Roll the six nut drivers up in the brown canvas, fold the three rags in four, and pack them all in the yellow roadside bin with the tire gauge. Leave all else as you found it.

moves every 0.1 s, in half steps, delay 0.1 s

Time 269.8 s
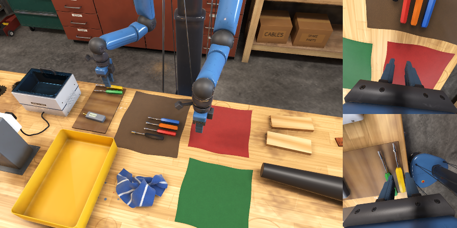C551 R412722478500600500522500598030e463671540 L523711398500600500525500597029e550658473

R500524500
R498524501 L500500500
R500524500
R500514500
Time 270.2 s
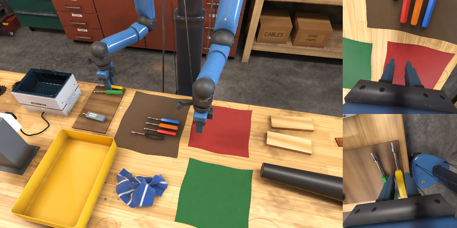C551 R412727478500600500522500598030e463671540 L523711398500600500525500597029e550658473

R499504498
hold
hold
R500498500500500500470
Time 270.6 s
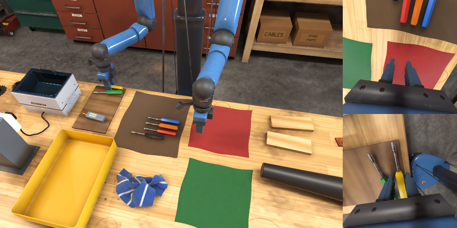C551 R412728478500600500522500598030e463671540 L523711398500600500525500597029e550658473

hold
hold
hold
hold
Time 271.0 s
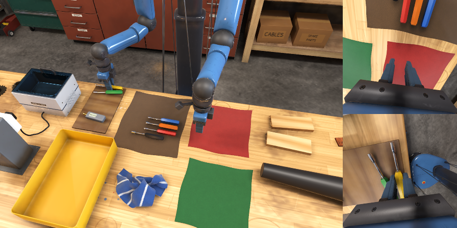C551 R412728478500600500522500598020e463671540 L523711398500600500525500597029e550658473

hold
hold
hold
R501468497
R505440491500502500500
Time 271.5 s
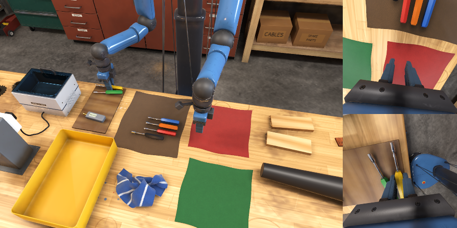C551 R412725478500600500522500598020e463671540 L523711398500600500525500597029e550658473

R512444482500514500500
R519462474500526500500
R521470469499532498500
R520472467499534498500
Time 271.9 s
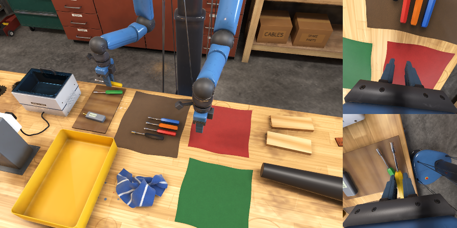C551 R416715472500600500538500593020e460672537 L523711398500600500525500597029e550658473

R522484471500534500500
R521494473500534500500
R522498475500534500500
R523498477499536498500
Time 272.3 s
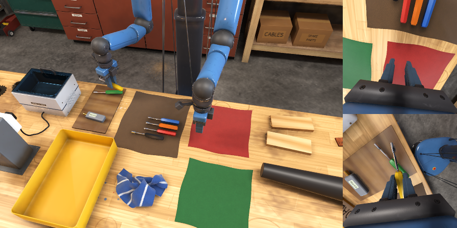C551 R420713466500600500560500580020e458672534 L523711398500600500525500597029e550658473

R523498477499536498500
R520498476500534500500
R522498475500534500500
R522498475500534500500
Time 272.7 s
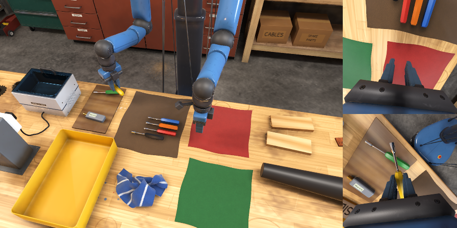C551 R425713461500600500580500561020e457672532 L523711398500600500525500597029e550658473

R522498475500534500500
R522498475498536501500
R520498476497536499500
R520498476499534498500
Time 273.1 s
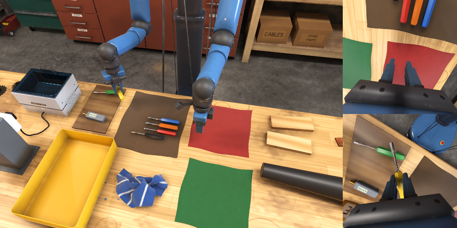C551 R430713455500600500593500537020e457671529 L523711398500600500525500597029e550658473

R522498475500534500500
R522498475500536500500
R523498477499536498500
R522496475499534498500
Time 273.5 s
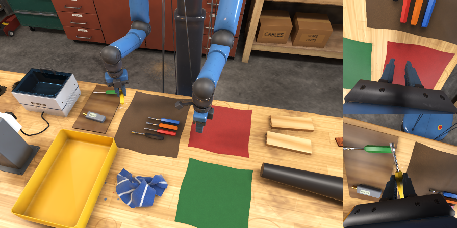C551 R434712450500600500599500511020e456671525 L523711398500600500525500597029e550658473

R522496475500534500500
R523498477500534500500
R522498475500534500500
R520498476500536500500
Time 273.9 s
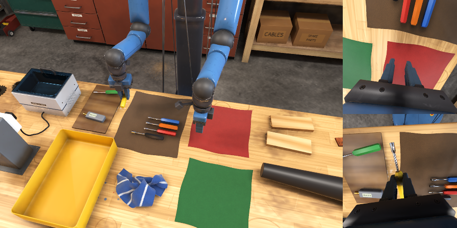C551 R439712444500600500599500485020e456670520 L523711398500600500525500597029e550658473

R518502481500536500500
R513504485498534501500
R508502492498522501500
hold
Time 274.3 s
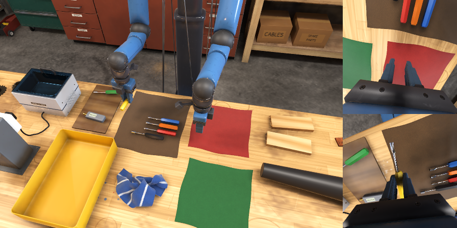C551 R442713441500600500593500462020e456670518 L523711398500600500525500597029e550658473

hold
R505502496499516498500
R510506489500532500500
R513506485500536500500
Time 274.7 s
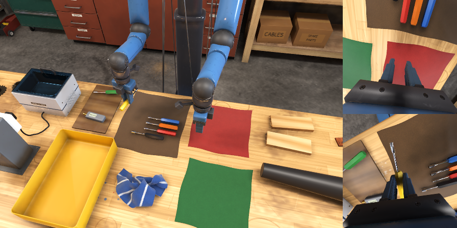C551 R443713439500600500587500451020e456670517 L523711398500600500525500597029e550658473

R513506485500536500500
R514504487500536500500
R514506487500538500500
R514506487499538498500
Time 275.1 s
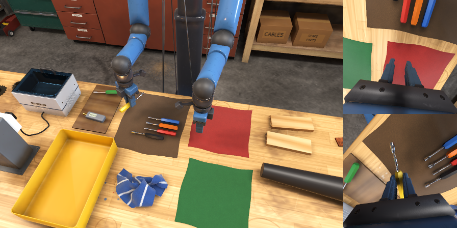C551 R446715436500600500570500428020e456669514 L523711398500600500525500597029e550658473

R513504485499536498500
R511504486500536500500
R511506486500538500500
R514506487500538500500
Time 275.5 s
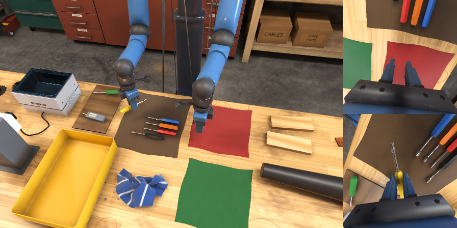C551 R449716433500600500547500412020e457668512 L523711398500600500525500597029e550658473

R514504487498536501500
R514506487498536501500
R514506487500538500500
R513504485500538500500
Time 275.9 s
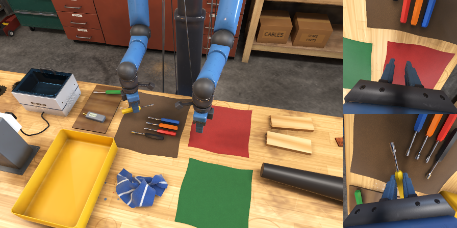C551 R452718430500600500520500402020e457668509 L523711398500600500525500597029e550658473

R511506486500536500500
R511506486500536500500
R514504487500538500500
R514504487500538500500
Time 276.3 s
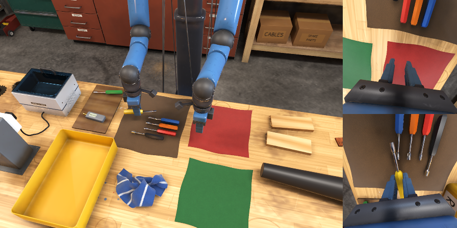C551 R455719427500600500491500400020e458667506 L523711398500600500525500597029e550658473

R512508488500534500500
R508516492497520499500
R503526497
R499532503500500500500
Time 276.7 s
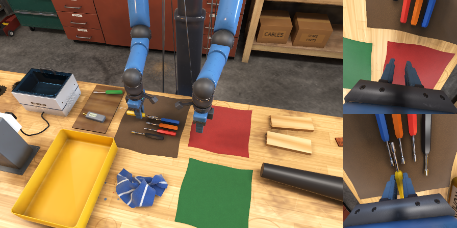C551 R456723425500600500475500403020e458666505 L523711398500600500525500597029e550658473

R499530503
R500520500
R500510500
R500506500
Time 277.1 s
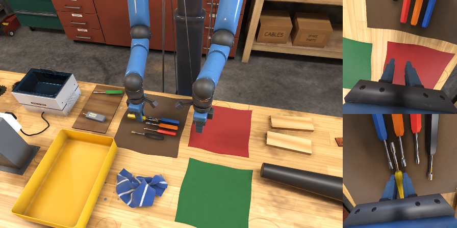C551 R456728425500600500476500403020e458666505 L523711398500600500525500597029e550658473

R500506500
hold
hold
hold
R501498502500502500510
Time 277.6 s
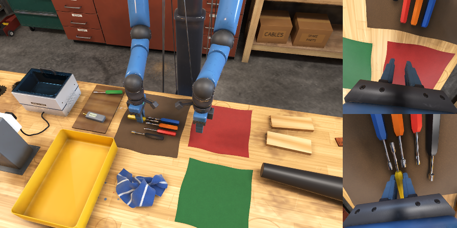C551 R456729425500600500476500403020e458666505 L523711398500600500525500597029e550658473

R501498502500502500507
R500500500
hold
hold
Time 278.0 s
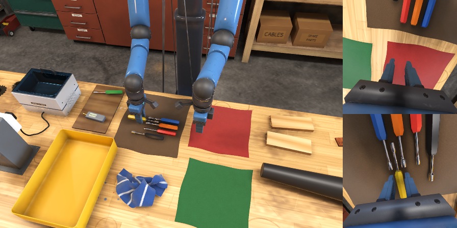C551 R456729425500600500475500403027e458666505 L523711398500600500525500597029e550658473

hold
hold
hold
R501466502
R496434506
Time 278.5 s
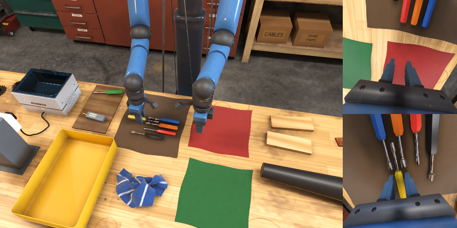C551 R456728425500600500475500403027e458666505 L523711398500600500525500597029e550658473

R476436524
R454456544500498500503
R444476555502494499500
R441492559502492499504
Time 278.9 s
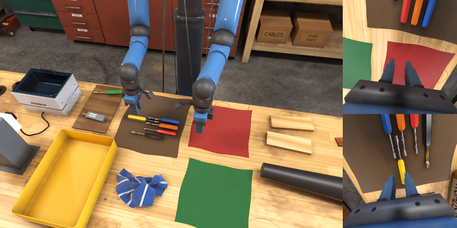C551 R450716432500600499476499403027e457669512 L523711398500600500525500597029e550658473

R440498557501490502500
R440498557501490502500
R439498555500490500500
R440498557500488500504
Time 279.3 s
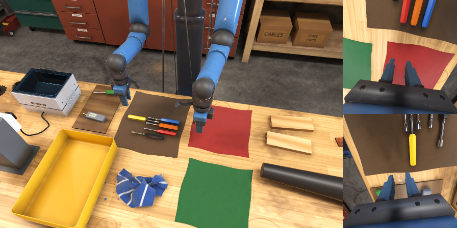C551 R436715444500600500483500401031e455671522 L523711398500600500525500597029e550658473

R440498557501488502500
R440498557501490502500
R440498557503490501500
R443500554503490501500
